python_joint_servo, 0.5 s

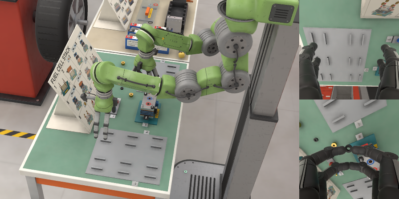R joints -28 -19 52 81 118 149 -9, 401 -26 105, 1 0 -100, -91 40 -1, 9, tips 18 -13 130, 18 12 130, -18 6 130, -18 -6 130. L joints 10 -12 69 49 130 135 -150, 507 271 121, 0 0 -100, 0 -100 0, 126, tips 18 74 147, 18 -74 147, -18 -74 147, -18 74 146. Torso joints 823. Base. Camera 213 1382 1296, 8 -73 -67, -99 -15 5
right.servo_j([-0.497, -0.340, 0.914, 1.414, 2.066, 2.604, -0.158])
right.gripper.move(0.009)
right.move_thumb(0.018, -0.013, 0.130)
right.move_index(0.018, 0.012, 0.130)
right.move_middle(-0.018, 0.006, 0.130)
right.move_ring(-0.018, -0.006, 0.130)
left.servo_j([0.170, -0.204, 1.211, 0.849, 2.268, 2.351, -2.613])
left.gripper.move(0.126)
left.move_thumb(0.018, 0.074, 0.147)
left.move_index(0.018, -0.074, 0.147)
left.move_middle(-0.018, -0.074, 0.147)
left.move_ring(-0.018, 0.074, 0.146)
torso.move(0.823)
base.move(0.000, 0.000, 0.000)

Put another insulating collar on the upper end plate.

right.servo_j([-0.718, -0.314, 0.864, 1.448, 2.041, 2.647, 0.051])
right.gripper.move(0.000)
right.move_thumb(0.018, -0.006, 0.126)
right.move_index(0.018, 0.003, 0.124)
right.move_middle(-0.018, -0.003, 0.124)
right.move_ring(-0.018, 0.003, 0.124)
left.servo_j([0.169, -0.203, 1.210, 0.849, 2.269, 2.350, -2.612])
left.move_thumb(0.018, 0.074, 0.146)
left.move_index(0.018, -0.074, 0.146)
left.move_middle(-0.018, -0.073, 0.147)
left.move_ring(-0.018, 0.073, 0.147)
